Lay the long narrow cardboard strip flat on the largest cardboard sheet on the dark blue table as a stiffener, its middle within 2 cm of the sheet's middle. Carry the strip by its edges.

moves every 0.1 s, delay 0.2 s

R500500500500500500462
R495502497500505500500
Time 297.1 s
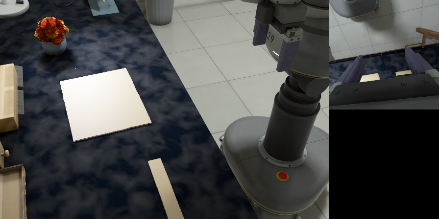C542 R557611415500600500530500405094e591495467

R488504493500513500500
R478508487500519500500
R470511483500522500500
R466513480500523500500
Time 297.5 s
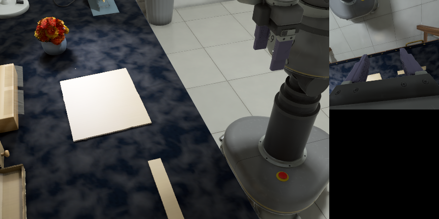C542 R554612413500600500521500402061e590496466

R464514479500524500500
R464514478500524501500
R463514478500524501500
R464514478499523501500
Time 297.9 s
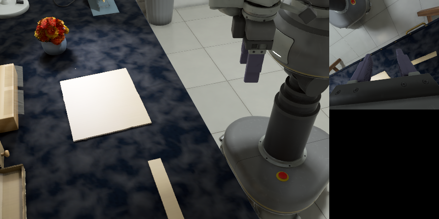C542 R543616406501600501493501400056e584502458

R463514479499523501500
R464515479499523501500
R463515479500524501500
R464516479500524500500
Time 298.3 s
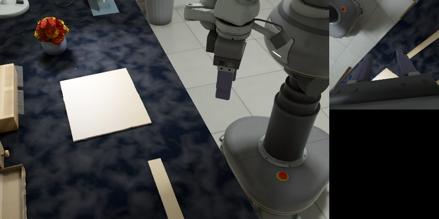C542 R530621399500600501466501406056e578512449

R464517479499524500500
R466519479499523500500
R466520480499523501500
R467522481500523501500
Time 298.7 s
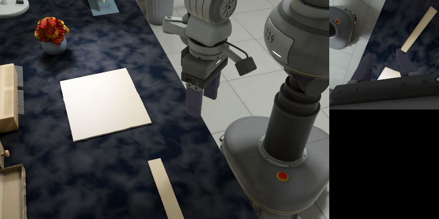C542 R518627391501600501441501420056e572524441

R467524481499524501500
R469527482499524501500
R472530484499524501500
R477530487500523500500
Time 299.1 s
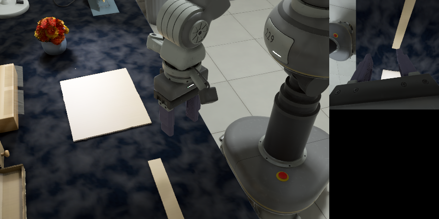C542 R506635384500600501420501439056e565539435

R482527489499523500500
R488520493499519501500
R494511496499511501500
hold
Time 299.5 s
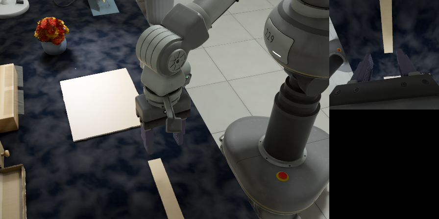C542 R499645380501600501407501464056e559557433

hold
hold
hold
hold
R499511500
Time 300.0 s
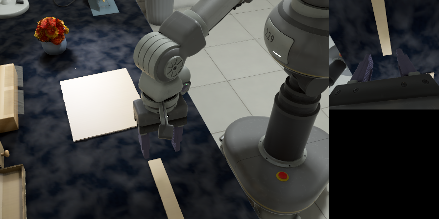C542 R498646379500600500405500470056e558562433

R497524501
R496537501
R496540501
R497534501
R499525500
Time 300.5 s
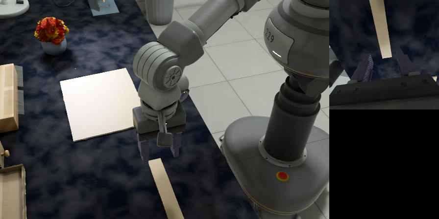C542 R497653379500600500405500470056e556567433

R500515500
R500509500
hold
hold
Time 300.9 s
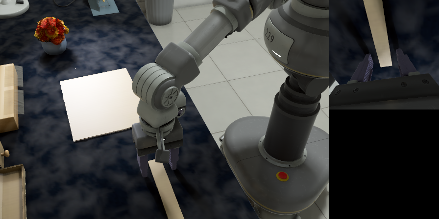C542 R496663379500600500405500470056e555576433

R500500500
R500500500500500500467
hold
hold
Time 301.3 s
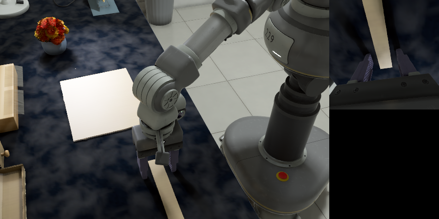C542 R496664379500600500405500470056e555577434

hold
hold
hold
hold
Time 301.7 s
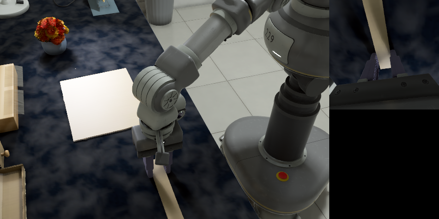C542 R496664379500600500405500470029e555578434

R501500500500500500492
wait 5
R500494500500500500490
R500487501
R498475504
R494467510
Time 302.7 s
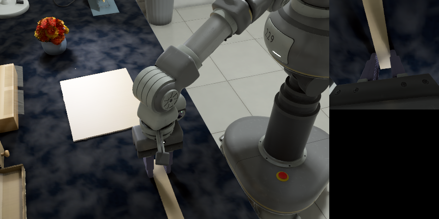C542 R496664379500600500405500470029e555577434

R487465523
R480469536500499500500
R473479547
R470488552
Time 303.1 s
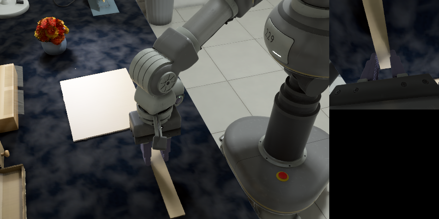C542 R494655382500600500405500470029e555567434

R469495554501499500500
R469498555
R469499555
R468499555
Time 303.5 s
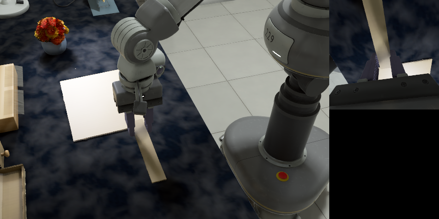C542 R484649399500600499405500469029e550557441

R469500555
R469500554500499500500
R469500554
R469500554
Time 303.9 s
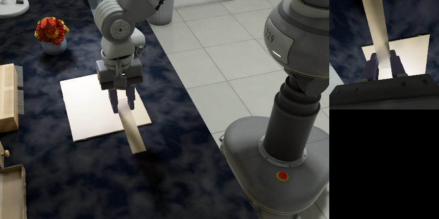C542 R473649418500600500405500468029e543555450

R469502555
R469505554
R472510548
R476515540500499500500
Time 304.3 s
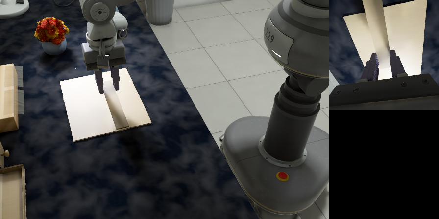C542 R462649436500600500406500467029e536557460

R483518529
R489517519
R495512510
R498506504
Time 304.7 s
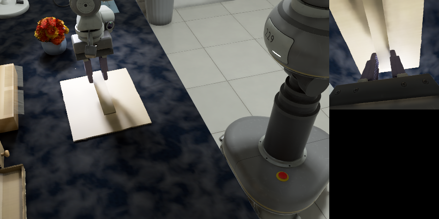C542 R453654451501600500406501466029e530566470

hold
hold
hold
R501506500
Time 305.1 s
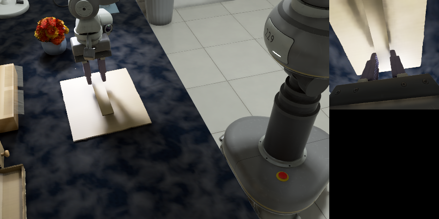C542 R452657453500600500406500466029e529569471

R502513500
R502516499
R501514499
R501509499500500501500
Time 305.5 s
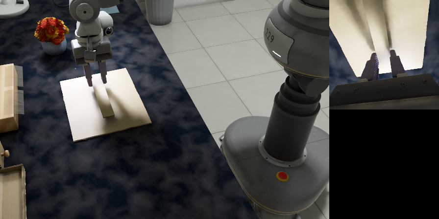C542 R452660454501600500406500466029e529570471

R501506500
R501503500
hold
hold
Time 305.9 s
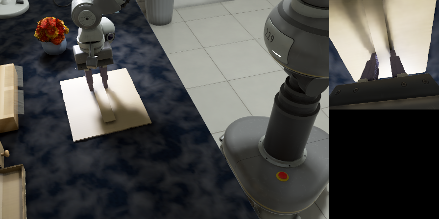C542 R453663453500600500406500466029e529572471

hold
R500500500500500500511
hold
hold
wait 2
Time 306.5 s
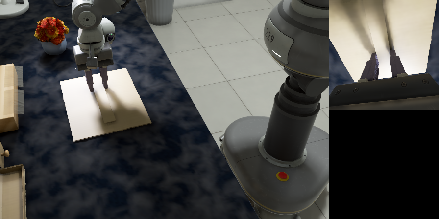C542 R452663453500600500406500466029e529573471

hold
R500498500
R500492500
R500484500
R501472500
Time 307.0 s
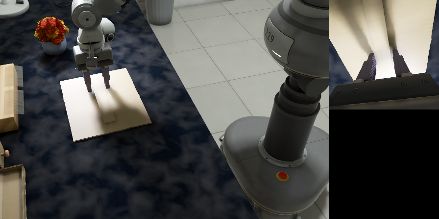C542 R452663453500600500406500466040e529573471

R501460501500500500540
R501448500500500500540
R500442500500500500540
R501445500501500499540
